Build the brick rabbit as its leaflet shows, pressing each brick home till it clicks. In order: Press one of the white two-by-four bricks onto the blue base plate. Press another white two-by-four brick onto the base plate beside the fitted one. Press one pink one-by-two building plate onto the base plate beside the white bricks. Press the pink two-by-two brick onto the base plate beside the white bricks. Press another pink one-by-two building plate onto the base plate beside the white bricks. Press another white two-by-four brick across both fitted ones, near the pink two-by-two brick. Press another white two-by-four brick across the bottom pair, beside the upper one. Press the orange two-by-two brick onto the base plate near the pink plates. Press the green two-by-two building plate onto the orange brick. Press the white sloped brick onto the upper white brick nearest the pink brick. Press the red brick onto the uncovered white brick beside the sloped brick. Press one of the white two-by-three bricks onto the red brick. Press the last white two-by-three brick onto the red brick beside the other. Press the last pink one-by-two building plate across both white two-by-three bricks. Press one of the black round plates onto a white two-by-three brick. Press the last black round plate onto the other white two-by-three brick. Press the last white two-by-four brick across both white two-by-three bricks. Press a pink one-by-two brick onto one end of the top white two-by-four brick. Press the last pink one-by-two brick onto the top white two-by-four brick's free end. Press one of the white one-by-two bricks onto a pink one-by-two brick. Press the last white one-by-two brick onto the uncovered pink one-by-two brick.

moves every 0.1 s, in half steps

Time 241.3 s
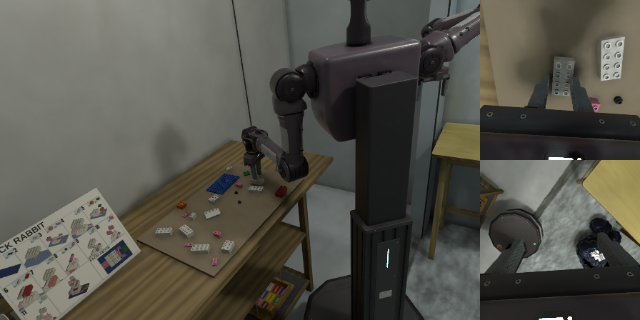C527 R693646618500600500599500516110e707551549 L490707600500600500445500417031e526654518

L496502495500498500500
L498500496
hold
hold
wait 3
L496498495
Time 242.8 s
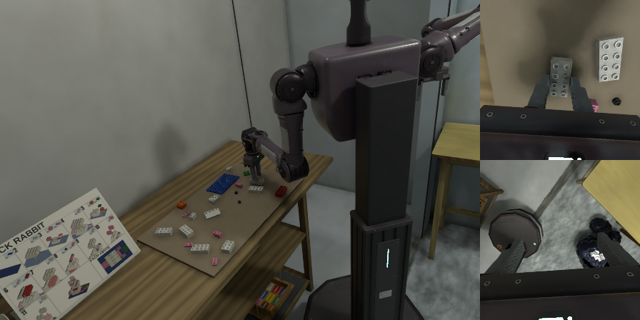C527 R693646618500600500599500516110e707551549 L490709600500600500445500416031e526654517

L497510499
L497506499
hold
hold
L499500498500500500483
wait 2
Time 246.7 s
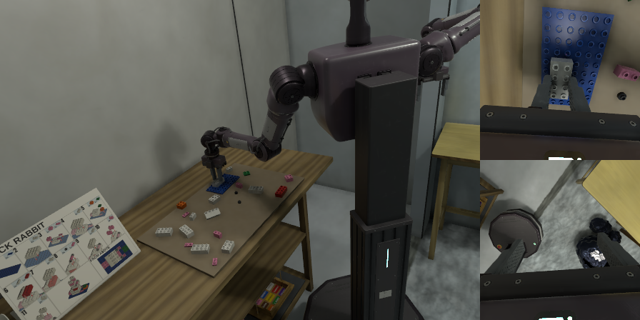C527 R693646618500600500599500516110e707551549 L442708605500600500586500449025e505644546

hold
hold
L499514498
L499524498
L501530497
L501536497
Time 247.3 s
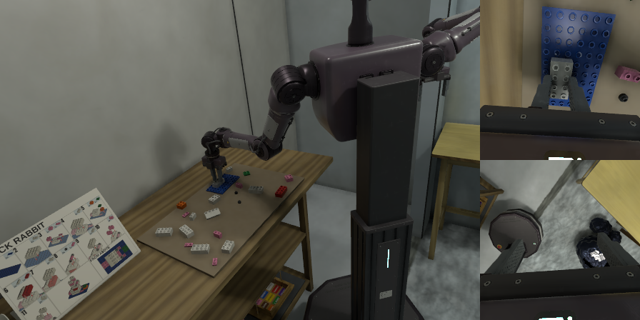C527 R693646617500600500599500516110e707551549 L442709605499600500586501449025e505644547

hold
hold
L501516497500502500511
L501502497
L501500497
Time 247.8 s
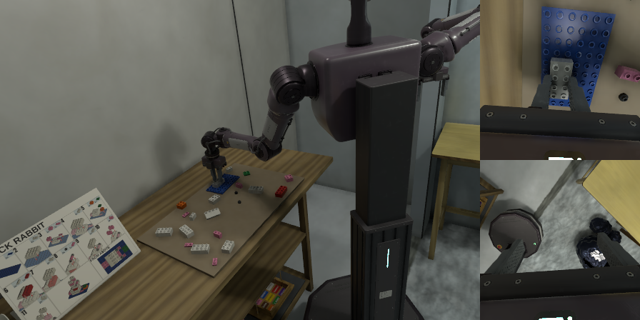C527 R693646618500600500599500516110e707551550 L442709605500600500586500448025e505644547

L501500497502500499500
hold
L503498497500500500500
hold
hold
L497500499
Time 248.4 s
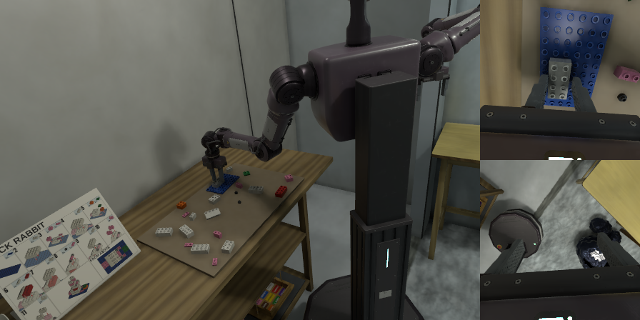C527 R693646618500600500599500516110e707551549 L443709605500600500586500448036e506644546

hold
hold
L499478498
L504458494
L529464481500496500500
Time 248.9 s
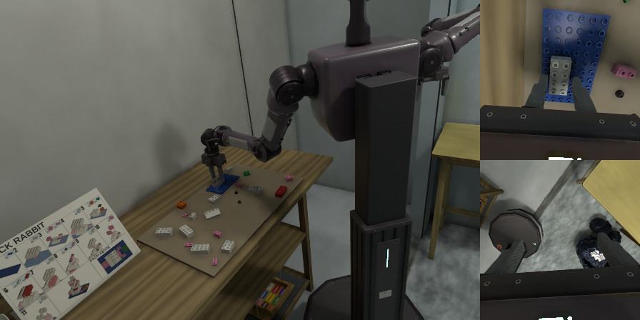C527 R693646618500600500599500516110e707551549 L443704605500600500586500448036e505645545

L555480465500492500527
L577492455500490500500
L585500450500490500500
L589506448499488498500
L585510450499488498500
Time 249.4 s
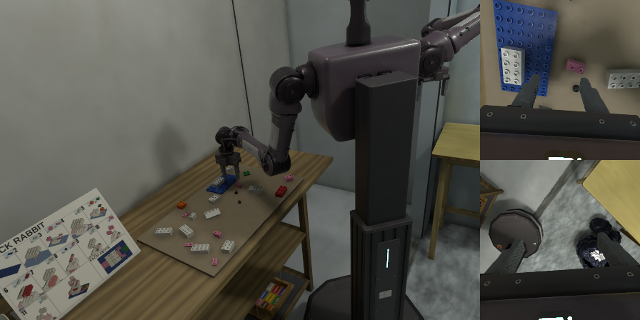C527 R693646618500600500599500516110e707551549 L463702594499600500590501457063e512652525

L585512450499490498500e536510427
L583514450499490498500e535506430
L569514459500490500500e526502445
L554514468500492500500e521500463
L537514475499494498500e518500477
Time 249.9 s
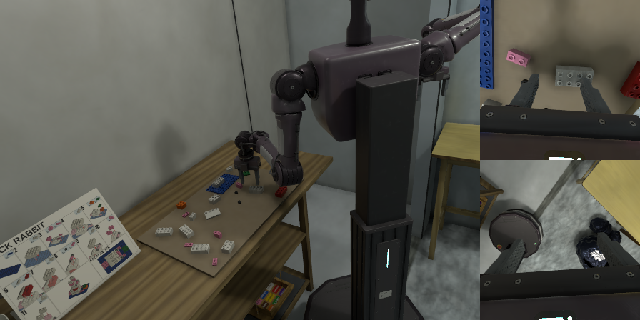C527 R693646618500600500599500516110e707551549 L483705583499600500594501465063e521653508

L523514483e514500487
L516510491
L508504492
L502502495500498500500
hold
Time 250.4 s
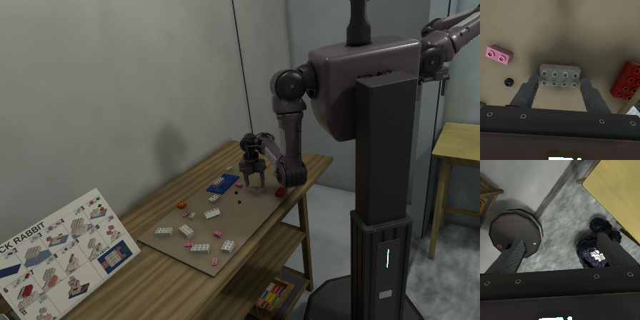C527 R693646618500600500599500516110e707551549 L488707580500600500594500467063e523653505

hold
hold
L497506499
L499512498
L499512498
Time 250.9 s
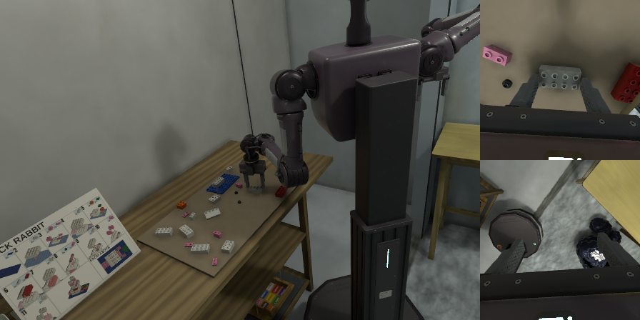C527 R693646618500600500599500516110e707551549 L488709580500600500594500467063e525653506

L499508498
hold
hold
L497502499502500499483
hold
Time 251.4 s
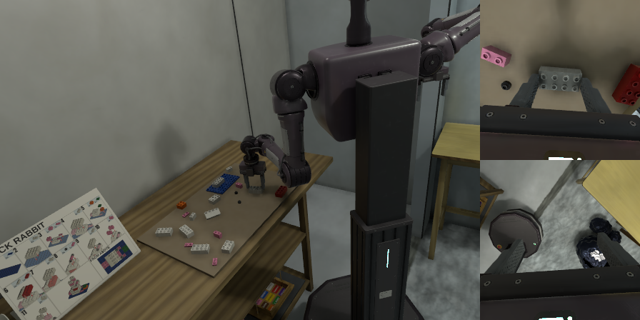C527 R693646618500600500599500516110e707551549 L487710580500600500594500467063e527654507

L499500498
hold
hold
hold
hold
hold
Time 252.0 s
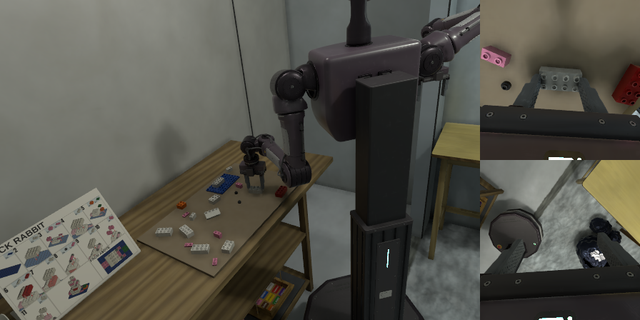C527 R693646618500600500599500516110e707551549 L488710580500600500594500467057e527654507

L497478497
L496458500500504500500
L483462505500522500500
L469474514499540498500
L459480522499554498500
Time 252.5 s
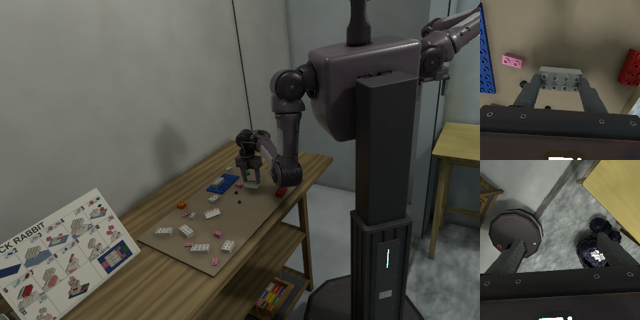C527 R693646618500600500599500516110e707551549 L483702583500600500585500448057e519653506

L456484524500560500500
L453490523501560502500
L453492523502562499500
L453494523502562499500
L453494523501562502500
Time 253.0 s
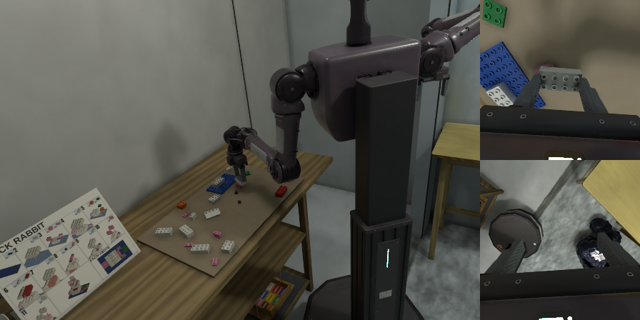C527 R693646618500600500599500516110e707551549 L470700590500600500542500409057e519654516

L455494522501562502500
L453494523500562500500
L453496523500562500500
L453496523500560500500
L453498523500560500500
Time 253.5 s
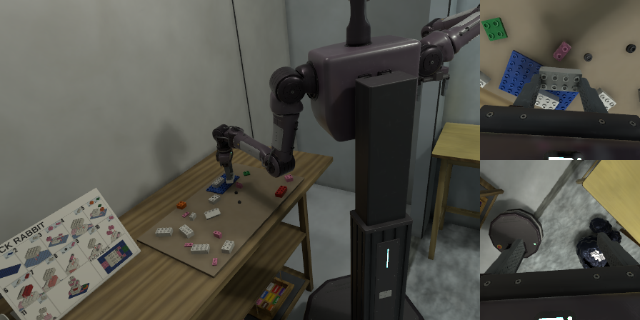C527 R693646618500600500599500516110e707551549 L458699596500600500484500401057e515652526

L455502522500560500500
L464506518502550499500
L473506512503536501500
L481504506501524502500
L490502502500514500500
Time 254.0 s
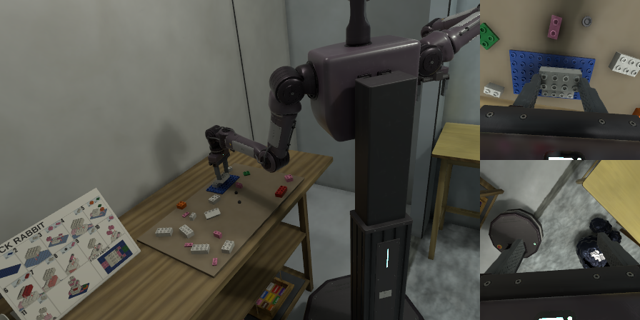C527 R693646618500600500599500516110e707551549 L450700601500600500449500414057e511650534

L496500500
hold
L499500498
hold
L499504498
L498522496
L498540496
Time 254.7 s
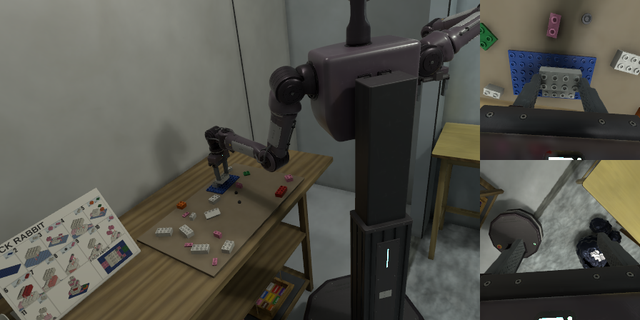C527 R693646618500600500599500516110e707551549 L450703601500600500448500415057e511650534

L497534499
L496516500
L496506500
L497504499
L499502498
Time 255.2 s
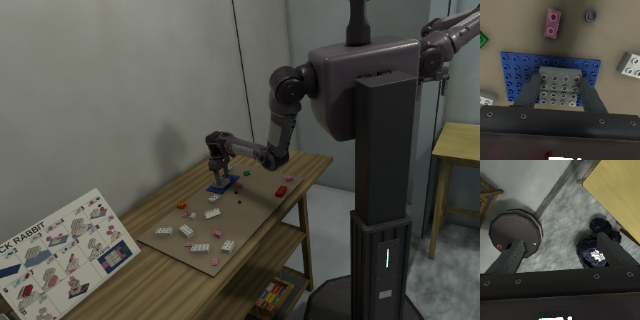C527 R693646618500600500599500516110e707551549 L449708601500600500448500414057e511650535

hold
hold
L499514498
L499524498
L499532498
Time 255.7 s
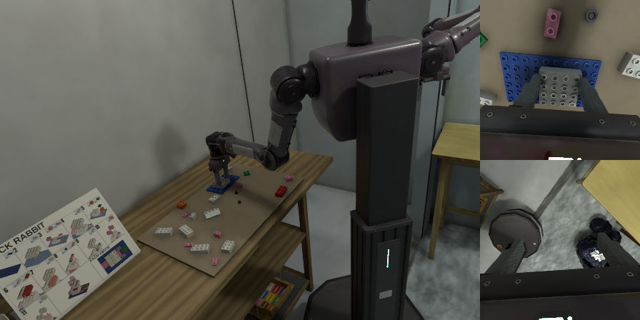C527 R693646617500600500599500516110e707551549 L449709601500600500448500414057e511649535

L499536498
L499534498
hold
hold
L499518498499500498511
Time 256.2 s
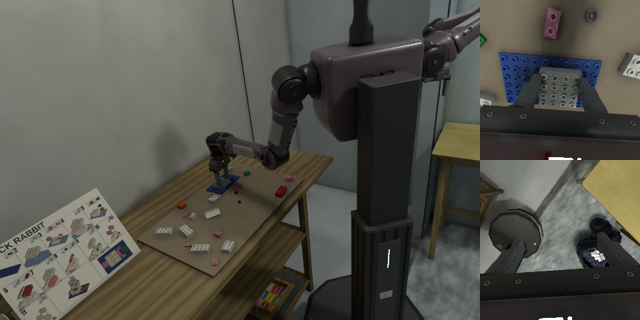C527 R693647617500600500599500516110e707551550 L449709601500600500448500414057e510649536

L501502497
L501500497500500500500
hold
hold
hold
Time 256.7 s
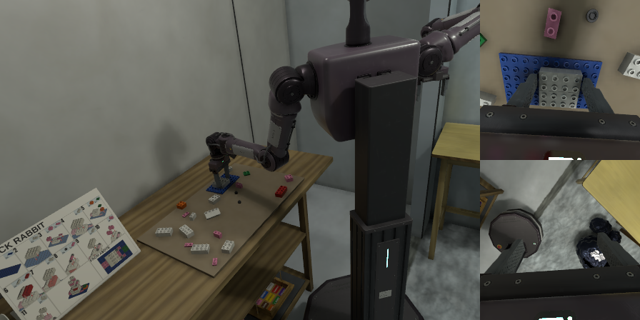C527 R693646618500600500599500516110e707551549 L449709601500600500448500414068e511650535

hold
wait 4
L499498498
hold
L499496498e490498498
L499478498
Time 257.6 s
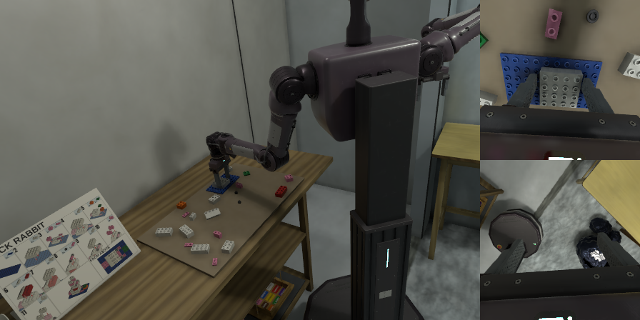C527 R693646618500600500599500516110e707551549 L449708601500600500448500414068e510650534

L496462491500504500500
L481466476500522500500
L467480460500538500500
L475492467500528500500
L490498487501510497500
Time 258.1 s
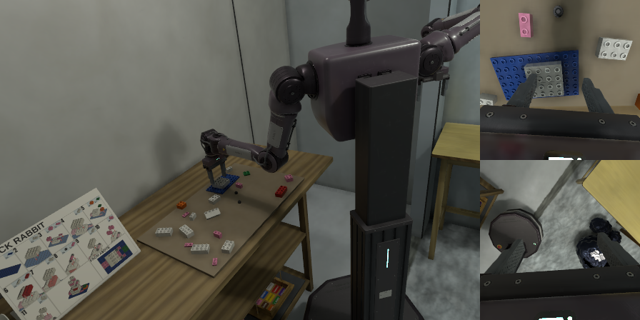C527 R693646618500600500599500516110e707551549 L445702595499600500433499426068e510650533

Le490494513
L500500500500500500500
Le485494511
hold
L495498493500504500460e483492512
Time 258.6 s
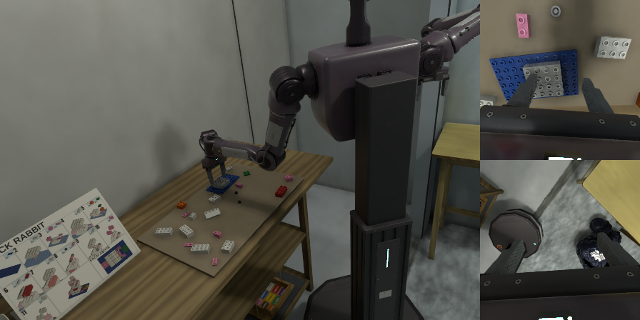C527 R693646618500600500599500516110e707551549 L444702595500600500432500426068e508649535

L477498468500528500460e476492506
L454496444500552500460e469490498
L447500434500564500500e458486494
L444502433500566500500e451484489
L445504430499566498460e458488479
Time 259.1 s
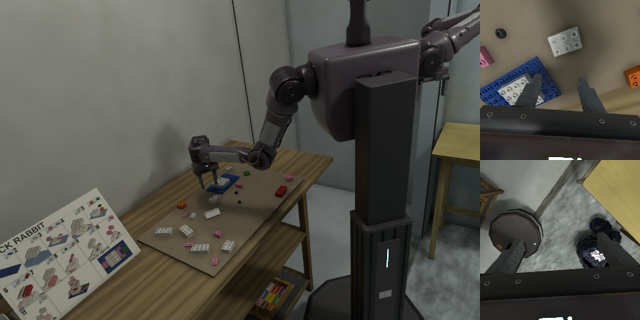C527 R693646618500600500599500516110e707551549 L433702582500600500407500464047e499646534

L446506432499564498468e466490473
L446506432500564500500e466490467
L446504432501566502500e460486463
L446506432501566502500e456482460
L447510434500562500500e457480458
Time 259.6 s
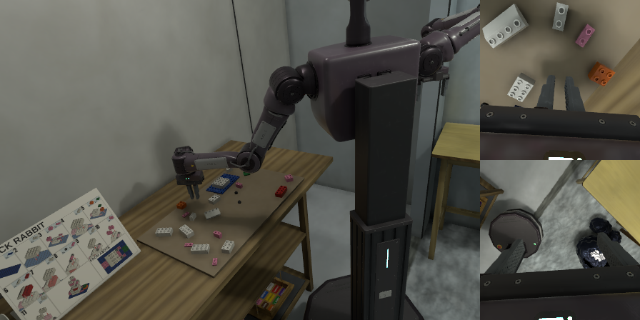C527 R693646618500600500599500516110e707551549 L419704563500600500403500525015e489643525

L455512443498554501500e461478460
L465510454498544501500
L475510467500530500500
L484508479501520502500
L492504486501514502500
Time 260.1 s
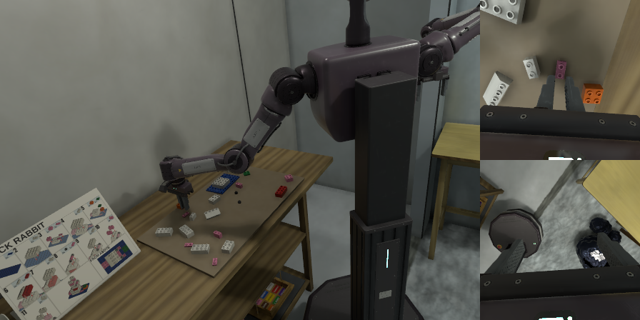C527 R692646618500600500599500516110e707551549 L410707552500600500419500558015e480637517

L495502489500508500500
L498500495
hold
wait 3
L504498498
hold
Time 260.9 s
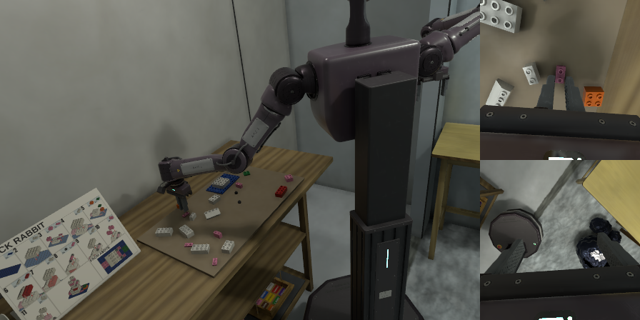C527 R692646618500600500599500516110e707551549 L409708551500600500421500561015e479636516

hold
hold
L500518500
L500534500
L501528497
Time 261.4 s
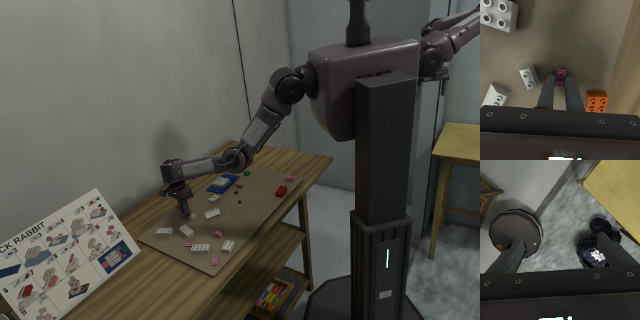C527 R692646618500600500599500516110e707551549 L409712551500600499421501561015e479636515

L499512498
L499504498
hold
hold
L501498497501500502485
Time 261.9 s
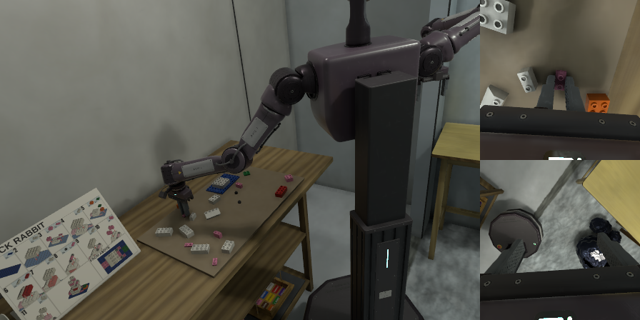C527 R692646618500600500599500516110e707551549 L409714551500600500421500561015e479636515

hold
hold
hold
hold
hold
L502478499
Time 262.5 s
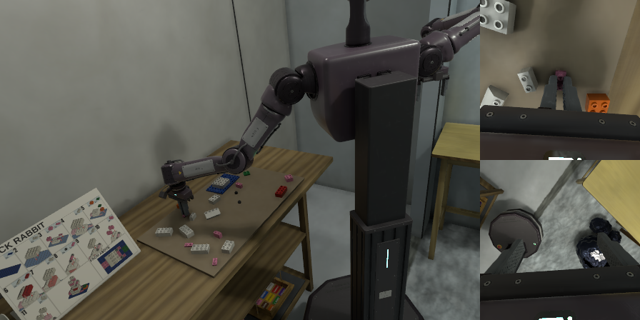C527 R692646618500600500599500516110e707551549 L409713551500600500421500561009e479636514

L504458505
L519460529
L536472558499498498500
L548480579499496498500e538524557
L554484588500494500500e544524561
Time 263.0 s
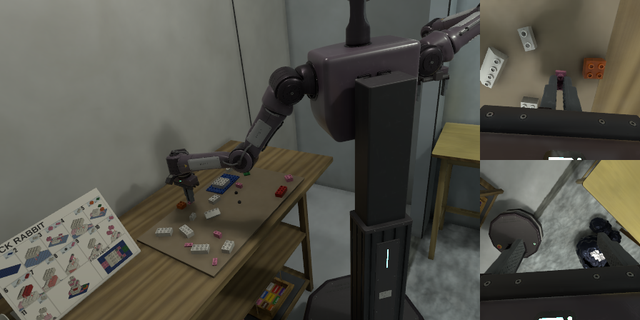C527 R692646618500600500599500516110e707551550 L417705565500600500420500559009e484640523

L557488591e538516551
L555490590500496500500
L554492588502496499500
L555494590502496499500
L555494590502496499500
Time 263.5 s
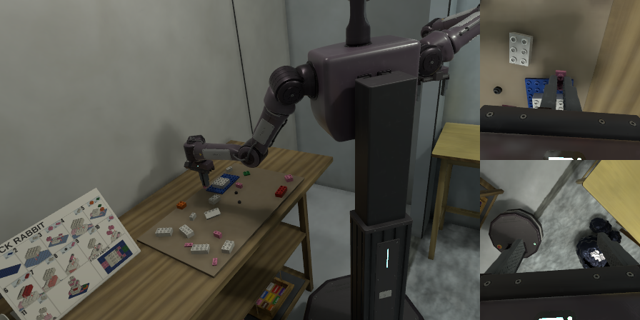C527 R693646618500600500599500516110e707551549 L432702591500600500417500556009e492643535

L555494590500496500500
L555498590500494500500
L551502587
L544504570502496499500
L532506554
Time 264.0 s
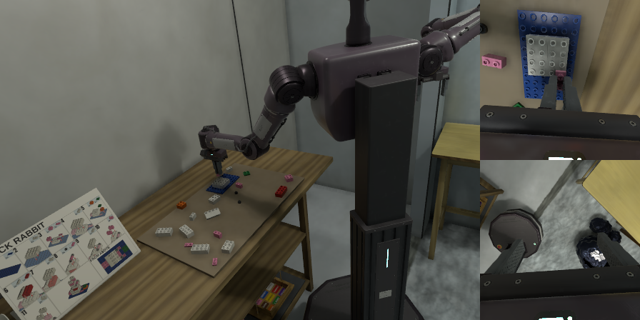C527 R693646618500600500599500516110e707551549 L445703614500600500415500553009e494640544

L521506532
L511502515
L504500505
hold
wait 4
L498498496
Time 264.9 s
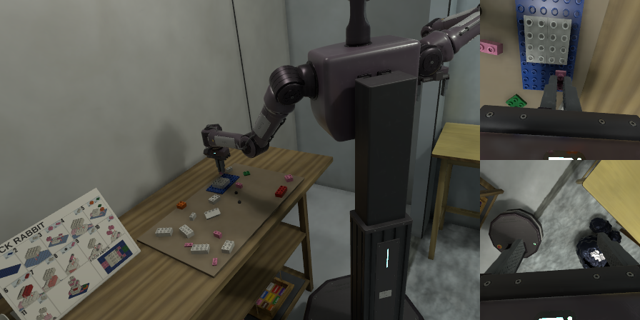C527 R693646618500600500599500516110e707551549 L447704617500600500415500553009e494639547

hold
hold
hold
L499522498
L497542499
